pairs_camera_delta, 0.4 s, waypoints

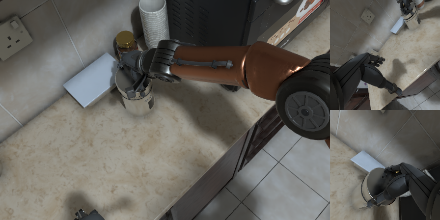R -87 -81 840, -14 47 87, -58 -75 32, 81, tips 13 -14 102, 18 91 103, 3 90 105, -11 87 103. L -99 220 564, 8 49 87, 69 61 -40, 81, tips 13 10 103, 18 -89 104, 3 -89 105, -11 -90 102. Camera 825, -8 -49 -87

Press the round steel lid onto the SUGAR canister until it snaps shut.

R: position x=+0 y=+6 z=+12 rotation rx=+0.1 ry=-0.3 rz=+0.2 grip=-4 thumb thumb_x=+0 thumb_y=+12 thumb_z=+3 index index_x=-1 index_y=-10 index_z=+3 middle middle_x=+0 middle_y=-3 middle_z=+1 ring ring_x=+1 ring_y=-2 ring_z=+1 | L: position x=+0 y=+0 z=+0
